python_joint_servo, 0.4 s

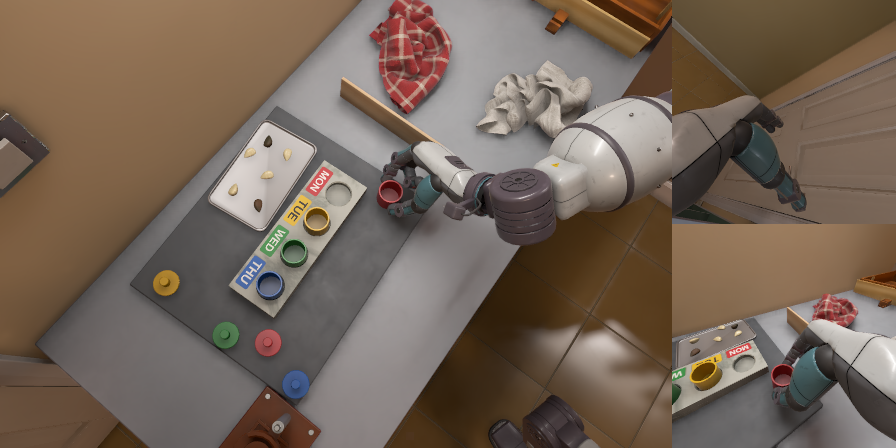R joints 120 46 -89 127 39 -79 126, 726 -38 42, 25 47 -85, 87 -49 -1, 22, tips 21 28 153, 23 86 155, 9 54 91. L joints 97 115 -30 134 -124 93 0, 493 656 439, 92 36 -18, 40 -81 43, 119, tips 21 13 152, 30 -130 154, 6 -130 154. Torso joints 277. Base. Camera 551 271 870, 22 -22 -95, -62 -78 4
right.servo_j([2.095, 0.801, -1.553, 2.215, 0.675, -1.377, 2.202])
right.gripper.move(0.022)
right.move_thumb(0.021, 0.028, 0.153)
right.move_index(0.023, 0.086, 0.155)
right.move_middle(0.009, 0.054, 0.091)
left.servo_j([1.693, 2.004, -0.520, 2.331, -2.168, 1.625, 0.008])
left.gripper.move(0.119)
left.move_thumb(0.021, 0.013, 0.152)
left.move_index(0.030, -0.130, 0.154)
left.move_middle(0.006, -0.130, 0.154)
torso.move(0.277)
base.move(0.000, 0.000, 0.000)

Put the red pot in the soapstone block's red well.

right.servo_j([2.146, 0.745, -1.517, 2.130, 0.769, -1.322, 2.090])
right.gripper.move(0.006)
right.move_thumb(0.022, 0.040, 0.151)
right.move_index(0.025, 0.074, 0.152)
right.move_middle(0.009, 0.054, 0.084)
left.servo_j([1.693, 2.004, -0.523, 2.330, -2.170, 1.623, 0.009])
